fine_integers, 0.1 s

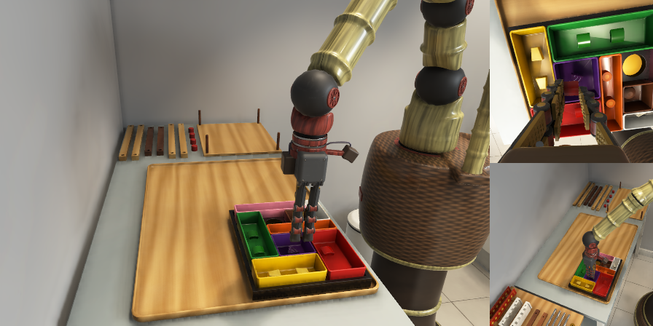R 402 491 955, 1 0 -100, 24 -97 1, 23. Base. Camera 422 1164 1379, 13 -91 -39, -99 -15 3
40160,49149,95534,31124,3822,103,2276,0,0,0

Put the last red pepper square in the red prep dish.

34620,50363,94781,31048,4938,-9,2076,-8,0,0
